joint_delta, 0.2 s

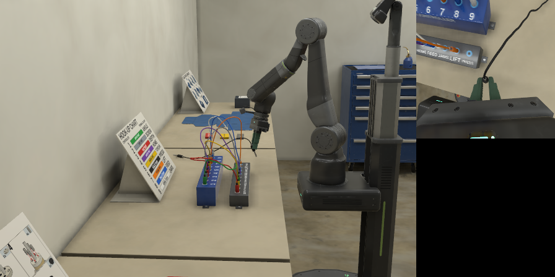R joints 27 18 112 21 45 -58, 360 -158 907, 21 18 -96, 29 -95 -11, 13. Torso joints 406. Base. Camera 380 1944 1487, 8 -96 -25, -100 -8 -2

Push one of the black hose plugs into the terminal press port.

R469437581700359364488 B500500500
